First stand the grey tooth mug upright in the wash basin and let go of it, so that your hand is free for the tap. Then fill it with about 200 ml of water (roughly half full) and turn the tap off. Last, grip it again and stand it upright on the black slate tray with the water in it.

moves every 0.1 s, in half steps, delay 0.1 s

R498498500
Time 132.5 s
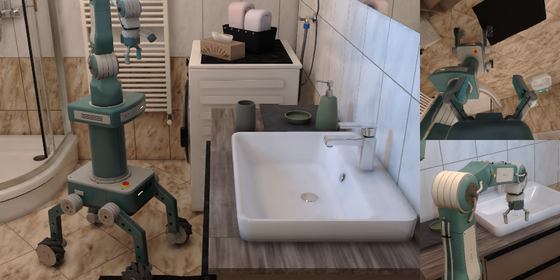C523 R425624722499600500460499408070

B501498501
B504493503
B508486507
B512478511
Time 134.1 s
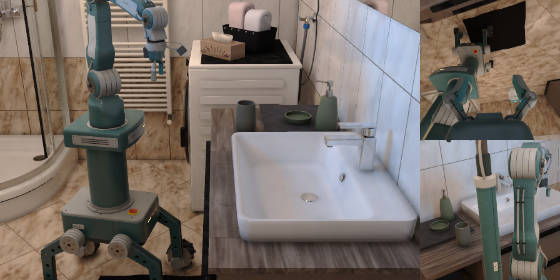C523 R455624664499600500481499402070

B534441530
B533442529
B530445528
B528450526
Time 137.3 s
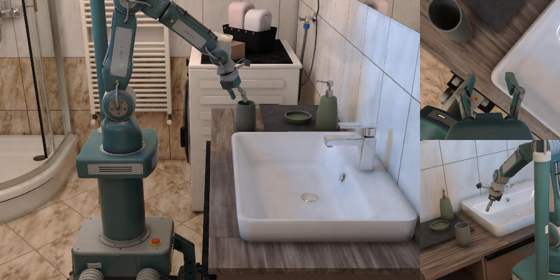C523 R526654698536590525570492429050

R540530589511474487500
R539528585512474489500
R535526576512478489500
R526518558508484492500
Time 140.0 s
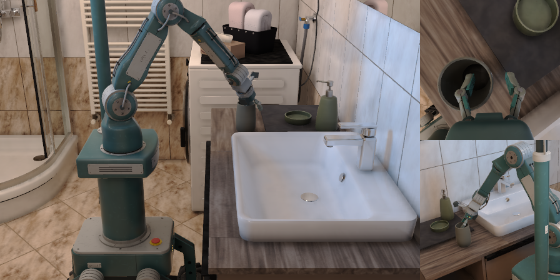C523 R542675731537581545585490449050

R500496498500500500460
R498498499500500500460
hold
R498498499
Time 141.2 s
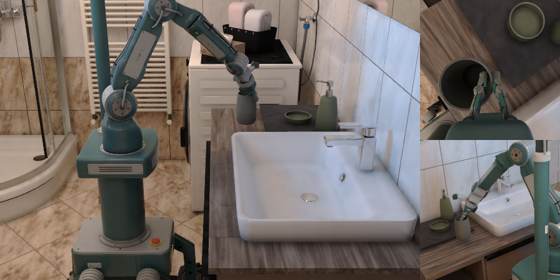C523 R543659728537582544585490448006

R513438417502526500500
R515464400500532500500
R517484389500534500500
R516494387500536500500
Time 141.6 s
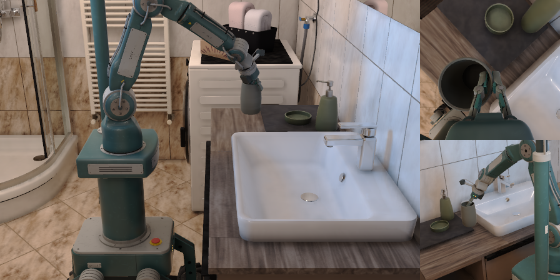C523 R545648713544582537574490434006

R516498387500536500500
R516498387500536500500
R516496387500536500500
R518496385500536500500
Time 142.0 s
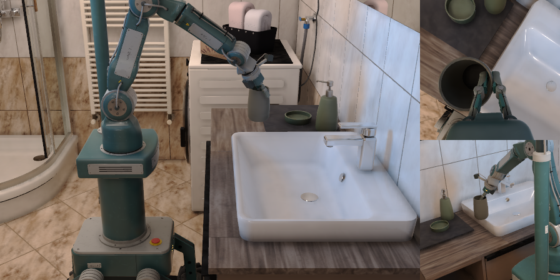C523 R550648688553581525554490417006

R518498385500536500500
R516498387500536500500
R516496387500536500500
R516496387500536500500
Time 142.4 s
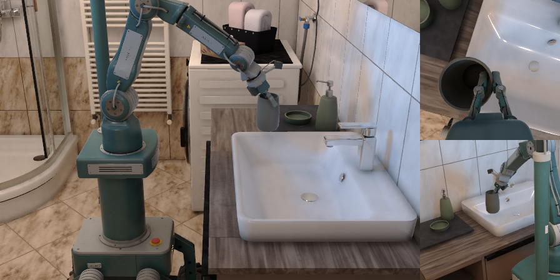C523 R554648664557582510530490405006

R516498393500534500500
R514498404500530498500
R509498426500524498500
R506496449500516500500
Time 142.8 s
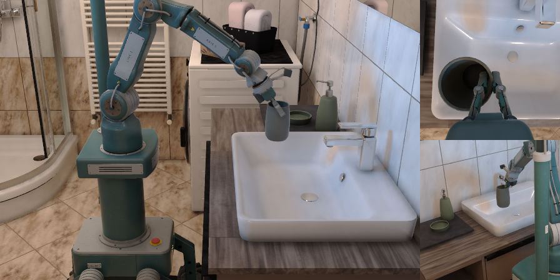C523 R558648641558582495506490401006

R503496477500508500500
hold
hold
R498496500
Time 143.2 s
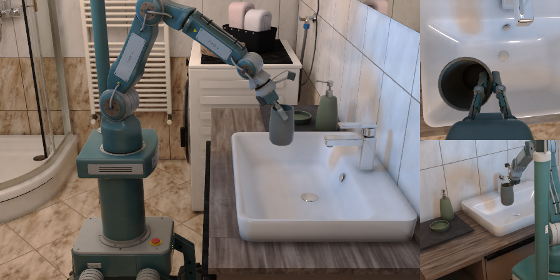C523 R559648634557582490498490401006

R500498498502500500500
R502508489502502500500
R505520476500506500500
R511536460500510500500
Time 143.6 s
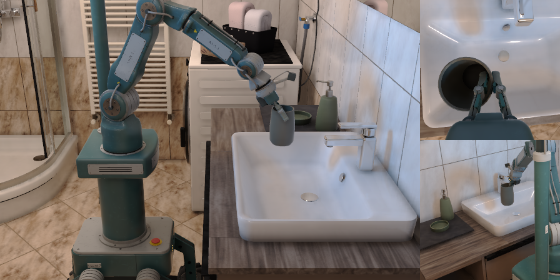C523 R559649633557582491497490401006

R516548447502512500500
R518556438502516500500
R518558436500516500500
R520560436500516500500
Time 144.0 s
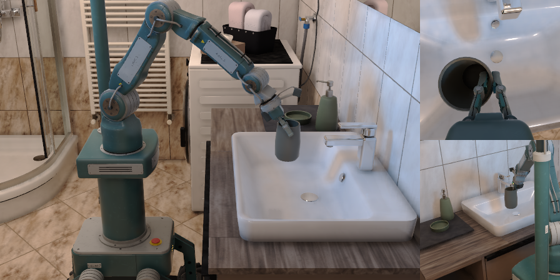C523 R563659623556582486488491401006

R522558437500516498500
R530552446500512498500
R539544456500508500500
R544536469500506500500
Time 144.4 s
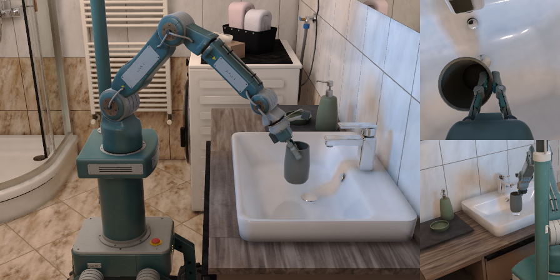C523 R569673609554581479477491403006

R549526480
R549518488
R543516492
R532514496
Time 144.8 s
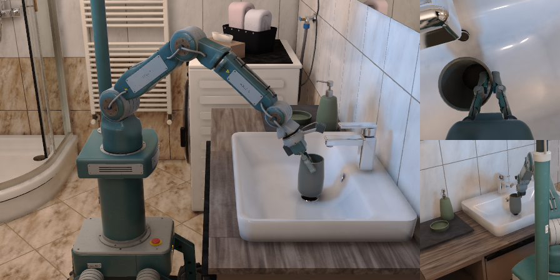C523 R579680604553582478475490404006

R518512500
R507506503
hold
hold
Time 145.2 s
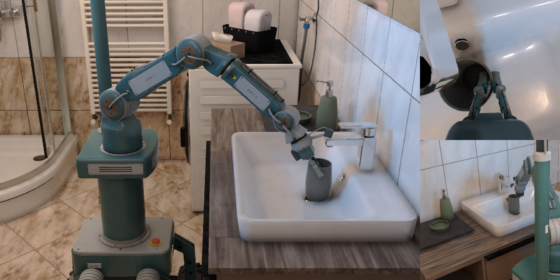C523 R584683603553582478475490404006

R498500500501502498538
hold
hold
hold
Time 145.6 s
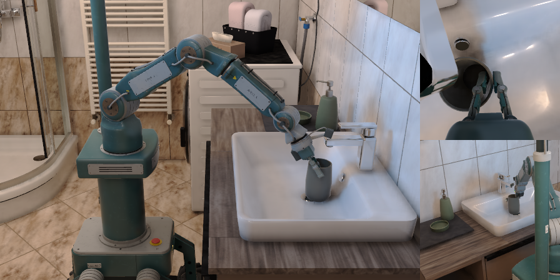C523 R584684603553582478474491404016

R498496500500500500500
hold
R499494502
R491486504
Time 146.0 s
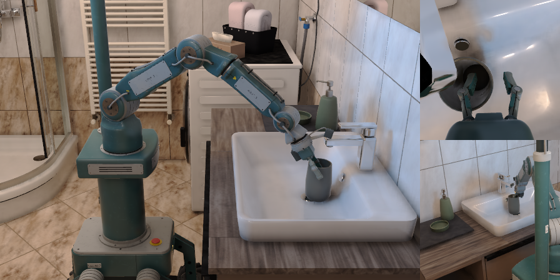C523 R584684603553582478474491404044

R483474508
R474456510500498500500
R469440516500496502500
R469424516503492505500
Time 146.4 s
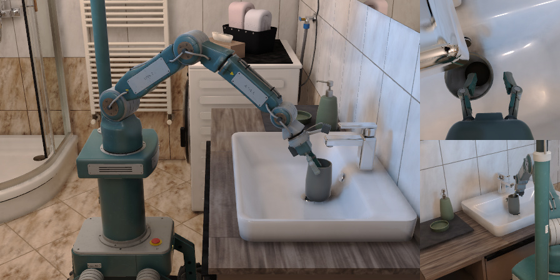C523 R581679605554582478475491404044

R474414519509486510500
R483408516511480514500
R492406516511478514500
R502412516510480514500
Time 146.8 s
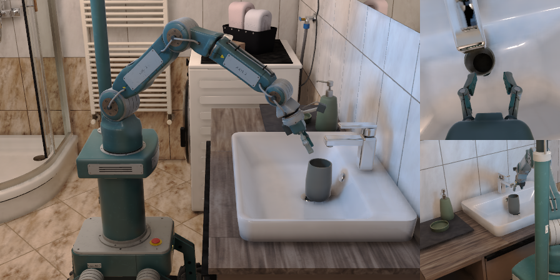C523 R576662608550586487485494401044

R508422515510482514500
R509444510507486511500
R505462505503490505500
R503480503
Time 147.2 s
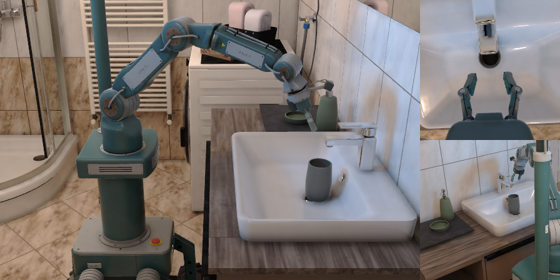C523 R577646611542591499498500400044

hold
hold
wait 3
R497496503
hold
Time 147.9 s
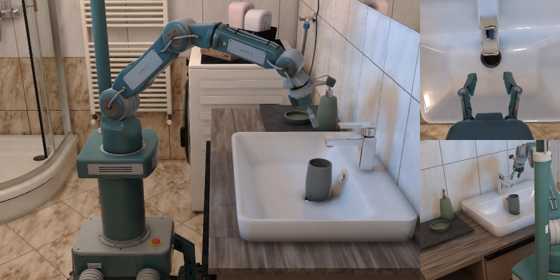C523 R578644612541591500500500400044

hold
hold
R504498501501500496506
R514498499500500492500
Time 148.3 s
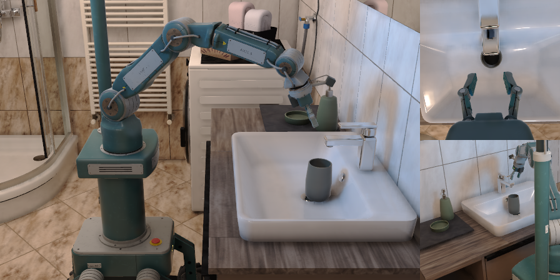C523 R578643612541591500500500400044

R524500498500500484500
R533500500501500477500
R537500499500500473500
R541500499499500471500
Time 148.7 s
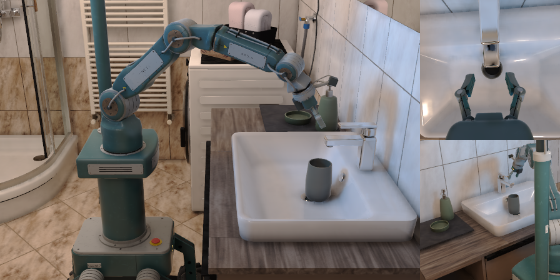C523 R584644612553585501500501400050

R545500500499502471500
R545502500500502473500
R545506500499500480500
R543508500499500488500
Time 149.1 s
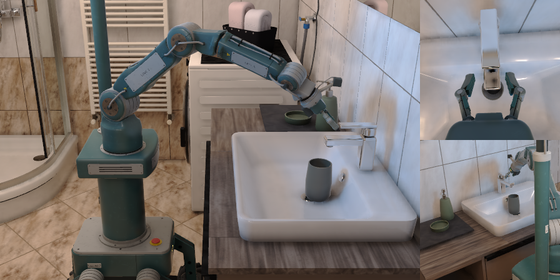C523 R594645612569573501500501400050

R535510502
R527506502
R513502501500500498500
hold
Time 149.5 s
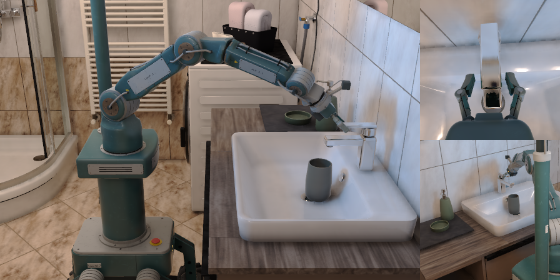C523 R602648612571570501500501400050

hold
hold
R498496500500500500470
hold
hold
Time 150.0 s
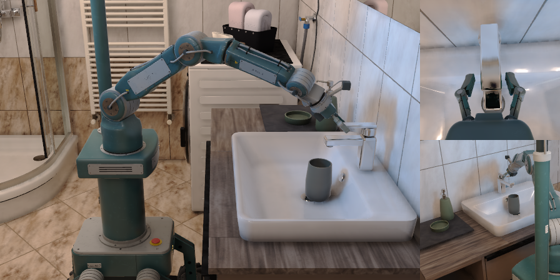C523 R602648612572570500500500400049

hold
hold
hold
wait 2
R501494504500498502500
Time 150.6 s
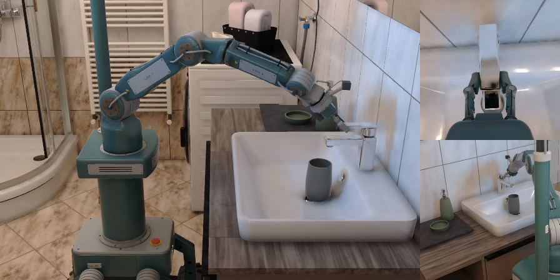C523 R602648611572570500500500400032

R501490504499498506500
R503484503500498508500
R503482503500498508500
R505480505499498506500
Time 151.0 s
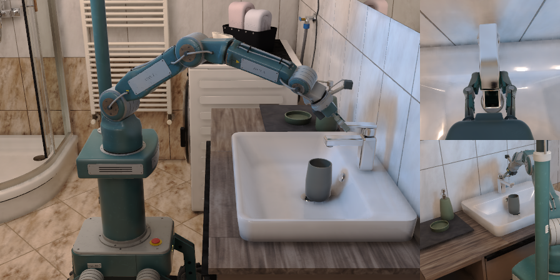C523 R602647611568573500500500400032

R505482505499498506500
R505484505499498506500
R505486505499500506500
hold
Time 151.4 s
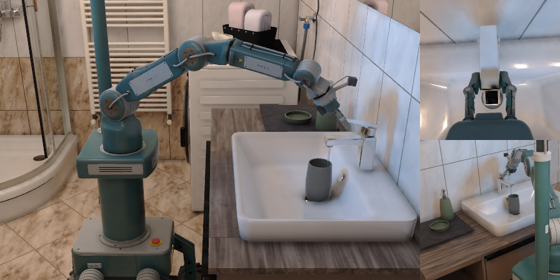C523 R602645611563578500500500400032

hold
hold
hold
R503494503500498498512
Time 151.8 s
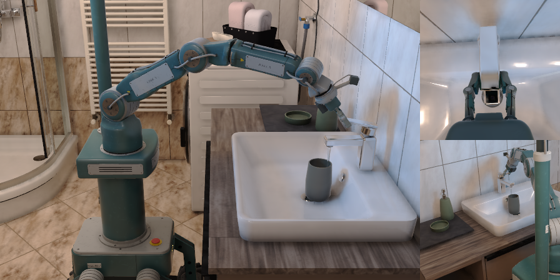C523 R602644611561579500500500400032

hold
hold
hold
R492496502
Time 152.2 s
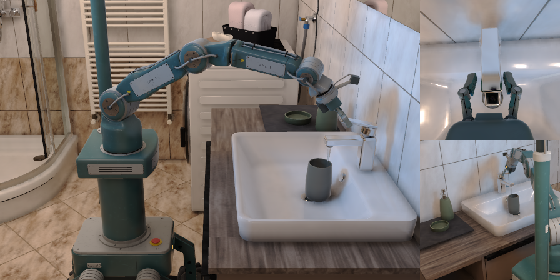C523 R603644612562579500501500400044

R480494501
R461494501500500502500
R438494500500500510500
R420496501500500518500
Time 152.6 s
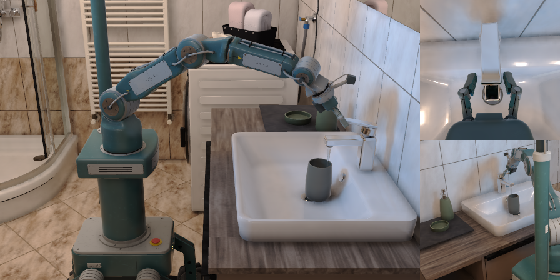C523 R599643612562579500501500400044

R416496501500500527500
R423498504501500529500
R443498501499500523500
R461498501500500516500
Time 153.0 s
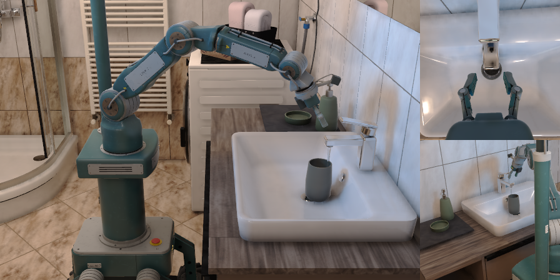C523 R582643612548588500501500400044

R482498500
hold
R498496500
hold
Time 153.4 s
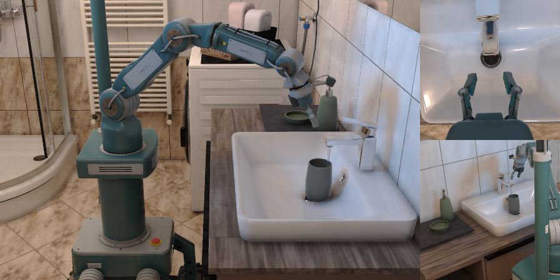C523 R578643611541591500500500400044

hold
hold
hold
hold
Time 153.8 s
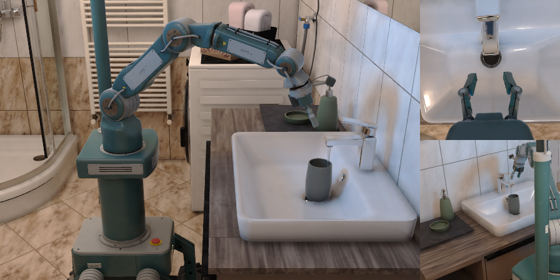C523 R578643612541591500500500400044

hold
hold
hold
hold
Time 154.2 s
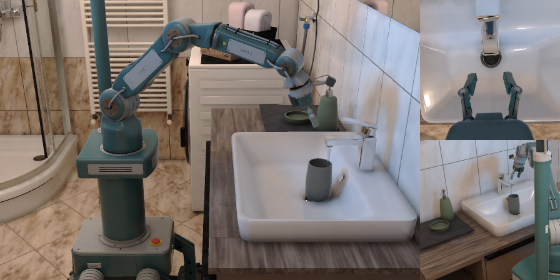C523 R578643612541591500500500400044

hold
hold
hold
hold
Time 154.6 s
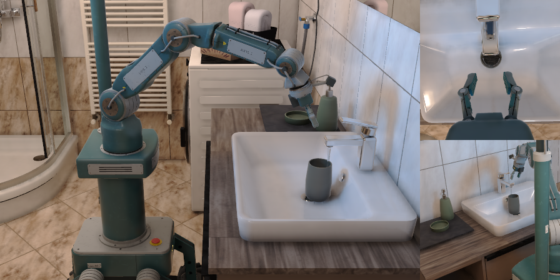C523 R578643612541591500500500400044

hold
hold
hold
hold
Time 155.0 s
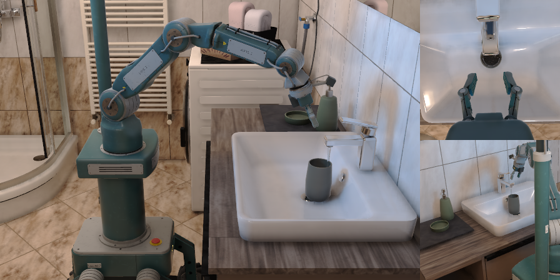C523 R578643612541591500500500400044

hold
hold
hold
hold
